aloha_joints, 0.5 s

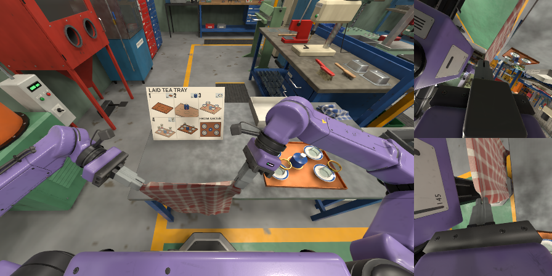R joints 84 59 114 132 96 105 -41, 281 -93 1075, -37 42 -83, 92 1 -40, 2. L joints 143 101 42 134 -3 -100 159, 278 195 1069, -34 -80 -49, 92 -19 -34, 2. Torso joints 740. Base. Head 0 50. Camera 127 0 1452, 64 0 -77, 0 -100 0
[2.503, 1.760, 0.741, 2.332, -0.050, -1.750, 2.776, 0.02, 1.465, 1.023, 1.995, 2.307, 1.669, 1.830, -0.710, 0.02, 0.740, 0.000, 0.000, 0.000, 0.002, 0.872]

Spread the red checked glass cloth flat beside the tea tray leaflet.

[2.448, 1.593, 0.503, 2.211, -0.187, -1.520, 2.408, 0.00, 1.340, 1.013, 1.855, 2.233, 1.523, 1.733, -0.808, 0.00, 0.740, 0.000, 0.000, 0.000, 0.003, 0.872]
